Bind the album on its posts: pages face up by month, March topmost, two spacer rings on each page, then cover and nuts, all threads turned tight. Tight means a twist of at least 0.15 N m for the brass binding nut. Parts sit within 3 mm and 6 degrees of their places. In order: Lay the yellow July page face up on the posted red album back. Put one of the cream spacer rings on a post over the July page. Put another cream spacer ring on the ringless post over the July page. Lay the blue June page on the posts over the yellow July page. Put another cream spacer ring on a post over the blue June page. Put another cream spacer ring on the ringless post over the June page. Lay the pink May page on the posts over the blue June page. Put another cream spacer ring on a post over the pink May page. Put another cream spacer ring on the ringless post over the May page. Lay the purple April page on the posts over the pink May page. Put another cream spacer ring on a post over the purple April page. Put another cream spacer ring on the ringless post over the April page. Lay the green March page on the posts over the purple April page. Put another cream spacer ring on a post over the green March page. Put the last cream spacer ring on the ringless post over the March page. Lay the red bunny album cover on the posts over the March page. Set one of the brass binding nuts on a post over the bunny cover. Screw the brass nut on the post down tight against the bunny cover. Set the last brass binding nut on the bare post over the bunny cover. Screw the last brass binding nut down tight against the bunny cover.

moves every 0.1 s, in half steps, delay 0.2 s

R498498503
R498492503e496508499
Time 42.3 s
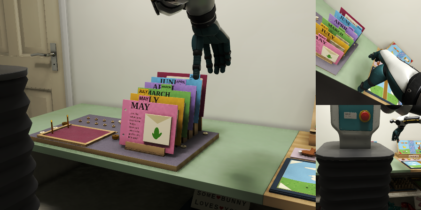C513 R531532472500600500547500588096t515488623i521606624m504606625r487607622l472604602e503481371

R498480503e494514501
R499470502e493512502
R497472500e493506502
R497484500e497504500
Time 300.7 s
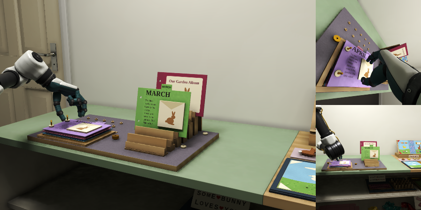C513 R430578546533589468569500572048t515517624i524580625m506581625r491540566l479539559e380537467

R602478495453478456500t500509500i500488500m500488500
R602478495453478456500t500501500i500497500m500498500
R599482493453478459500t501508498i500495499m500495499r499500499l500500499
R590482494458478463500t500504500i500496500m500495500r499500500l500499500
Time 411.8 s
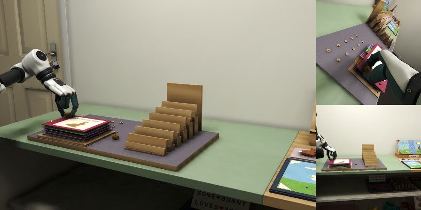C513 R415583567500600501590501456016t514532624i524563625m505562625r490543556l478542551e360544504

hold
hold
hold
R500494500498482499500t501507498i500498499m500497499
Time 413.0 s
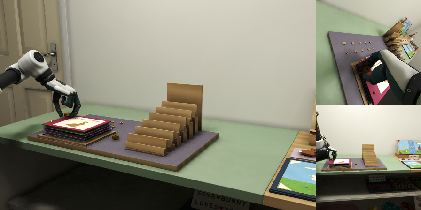C513 R414583567500600499592500539026t514526624i524568624m505567625r490543556l478541551e366544481

R498498499502380501500r500499503l501498504
R501496498500388500500i500501500m501501500r500501505l500499504
R500496500500394500500r500499505l501499504
R500496500500402503500r500499505l500501503
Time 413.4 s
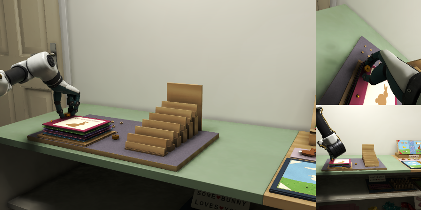C513 R414582566501600500529500596029t515525624i524569625m506569625r490541562l478539557e388532465

R502498501500408503500l501500502
R504498501499412502500l500500501
R503498502499414502500
R503496502499412502500
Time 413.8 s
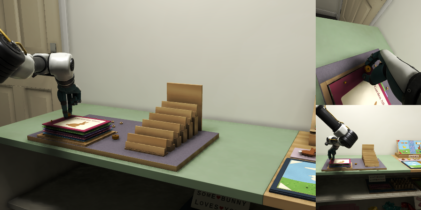C513 R415583566501600500468500595030t515525624i524569625m507569625r490540566l479539560e405519467

R502496501499410502500
R500496503500400500500
R498496503500390500500
R496496505499382502500
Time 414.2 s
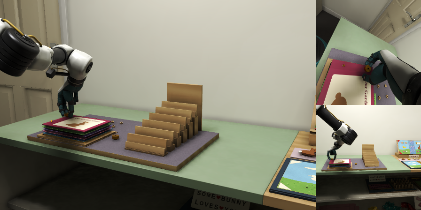C513 R416583566501600500424501565030t515525624i524569625m507569625r490540566l478539560e408520480

R495496504499386502500
R493494502499422502500
R493494500497464500500
R498496496
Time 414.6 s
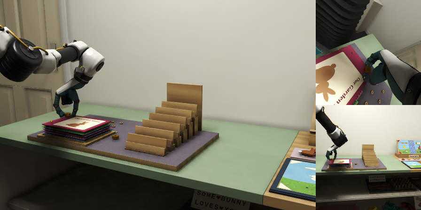C513 R415583567500600501400500502030t515525624i524569625m507569625r490540566l478539560e401526501

hold
hold
R498498499500504500500t500504500i500495500m500496500
R497498500500508500500
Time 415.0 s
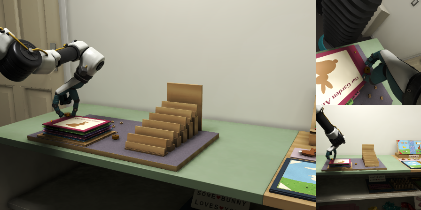C513 R415583567500600500400500499030t515525624i524569625m507569625r490540566l478539560e400526503

R498498499500510500500t500504500i500495500m500496500
R498496499500510500500t500504500i500496500m500496500
R498496499500510500500t500499500i500499500m499500500
R498496499500512500500t501507498i499497499m500498499r500500499l500500499
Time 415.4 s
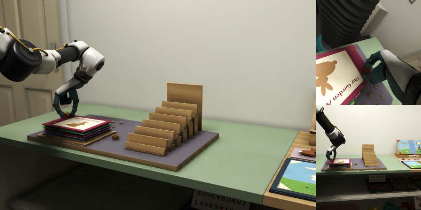C513 R415583567499600500400499504021t515528624i524563625m507565625r490540566l478539560e401526501

R498498499500518500500t501515496i499494498m500495498r500500497l501500497
R498498499500532500500t501512497
R500498497500564497500m500495499r500500497l501501497
R501496496500594497500t501511497i499494498m499494498r500500497l501501497
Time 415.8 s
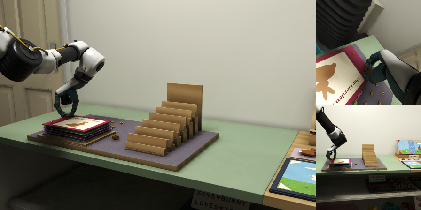C513 R415583567499600500401500517016t515532624i524561625m507564624r490540564l479539557e402525497

R501496496500606500500t502512496m499493497r500500497
R500498497502604501500t502513496i499493498m499491497r500500497l500500498
R500498497501598498500t502513496i499492498m500490496r500500497l500500498
R498498499501594498500t502514495i498491497m500489496l500500498
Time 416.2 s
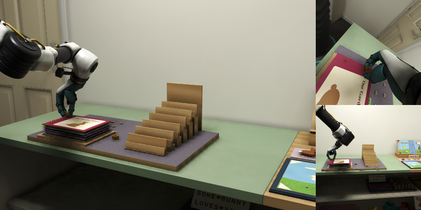C513 R415583566500600499437500578015t515533623i524562625m506565625r490540560l479540554e408519478

R498498499501590498500t502513496i498491497r500501498l500501498
R498498499501588498500t501512496m499490496
R498498499501588498500r499501498
R498498499500592497500t501511497i499492498m499491497r499501499l500501499
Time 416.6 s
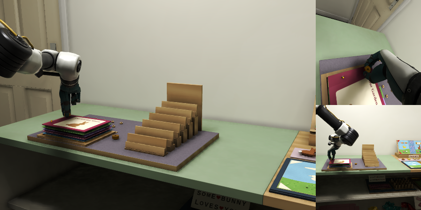C513 R414583566499600500484500599015t516533623i523562625m506564625r491541558l479541552e404520466

R499498502498598499500i499493498m500492497
R499498502498606499500t500510497r500502499
R499498502498614499500t500510497
R499498502498618499500t500509497i499494498m500493497
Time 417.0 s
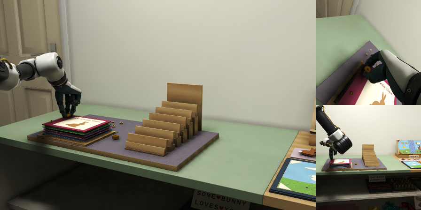C513 R414583567499600500545500589015t516533624i524562625m506564625r490542557l478542551e386533466

R499498502498620499500t500508497
R499498502498620499500
R499498502498620499500
R499496502498620499500t500511497
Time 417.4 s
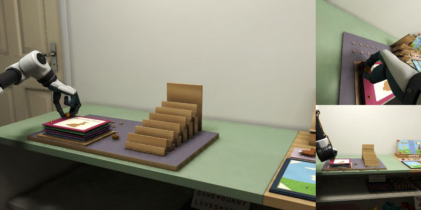C513 R414583567499600501595501531016t516532623i524561625m507564625r490543556l478542551e365545483

R500496500498618499500t500512497i499494498m499492497
R501496498498610499500t501513496i499493498
R502496497497574500500
R502496497497534500500
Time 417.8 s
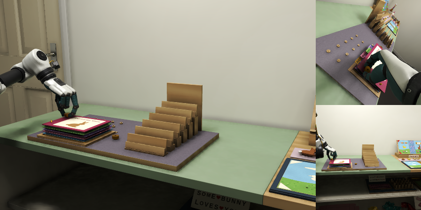C513 R415583567500600501589500455015t515532624i524561625m506563625r490543556l478542551e360544505

hold
Rt501513497i499496499m500494498
hold
R498496499500490500500t500506498i499498499m500497499
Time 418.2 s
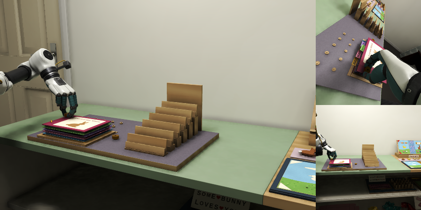C513 R415583567500600500581500442015t515531624i524560625m506563624r490543556l478542551e362543509

R498496499500474500500t500500499i500499500m500500499
R497498498500444500500t500498500i500502500m500502500
R494496498501412498500t500496500i500504500m500504500
R492496497501388498500t499496500i500504500m500505500
